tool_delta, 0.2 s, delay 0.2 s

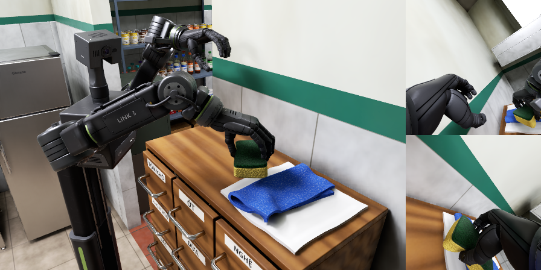R 94 312 546, 30 95 -7, 94 -31 -14, 47, tips 14 9 104, 17 68 105, 3 69 105, -11 66 102, -23 64 91. L 24 158 735, 47 68 -56, -68 68 27, 40, tips 13 -13 104, 18 -65 105, 3 -66 106, -11 -66 102, -24 -67 92. Camera 382, -1 44 90, 100 2 0

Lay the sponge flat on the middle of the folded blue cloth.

R482532511496487536487t499504500i500499500m500499500r500497499l500500500 L500500500500500500501t500500500i500501500m500500500r500501500l500500500
